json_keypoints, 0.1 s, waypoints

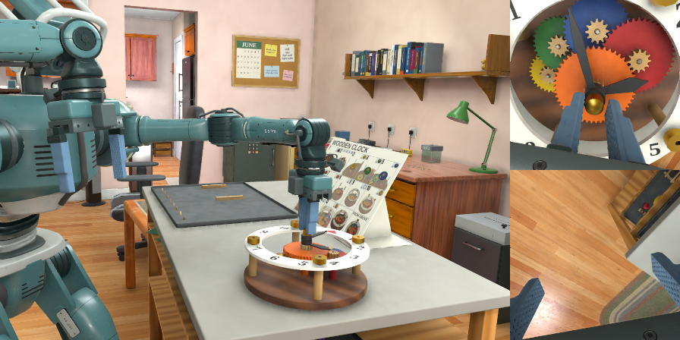R 363 -199 283, 12 0 -99, 0 100 0, 110. L 617 178 132, 0 0 -100, 71 -71 0, 23. Base. Camera 845 -752 424, -35 92 -17, 93 36 3
{"right": {"points": [348.5, -199.6, 402.2, 363.5, -264.2, 283.0, 363.3, -134.2, 283.4]}, "left": {"points": [616.8, 178.0, 252.1, 632.1, 162.8, 132.1, 601.9, 193.0, 132.0]}, "base": [0.0, 0.0, 0.000]}

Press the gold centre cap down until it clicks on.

{"right": {"points": [348.5, -199.6, 401.9, 363.5, -264.2, 282.6, 363.3, -134.2, 283.0]}, "left": {"points": [617.6, 177.7, 252.4, 624.1, 170.7, 132.4, 610.0, 184.8, 132.4]}, "base": [-0.4, -0.1, 0.000]}
